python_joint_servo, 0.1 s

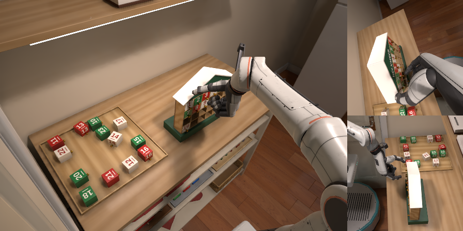R joints 26 -13 113 -11 59 90, 569 -187 260, 76 32 -57, -24 -68 -70, 50, tips 21 17 177, 21 114 178, 9 62 105, -14 57 94, -30 55 84. Torso joints 448. Base. Camera 89 345 852, 55 -44 -71, -58 -81 6
arm.servo_j([0.456, -0.218, 1.977, -0.192, 1.031, 1.578])
arm.gripper.move(0.050)
arm.move_thumb(0.021, 0.017, 0.177)
arm.move_index(0.021, 0.114, 0.178)
arm.move_middle(0.009, 0.062, 0.105)
arm.move_ring(-0.014, 0.057, 0.094)
arm.move_little(-0.030, 0.055, 0.084)
torso.move(0.448)
base.move(0.000, 0.000, 0.000)

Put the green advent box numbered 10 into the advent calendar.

arm.servo_j([0.404, -0.257, 1.969, -0.271, 1.126, 1.433])
arm.gripper.move(0.037)
arm.move_thumb(0.021, 0.026, 0.177)
arm.move_index(0.021, 0.103, 0.178)
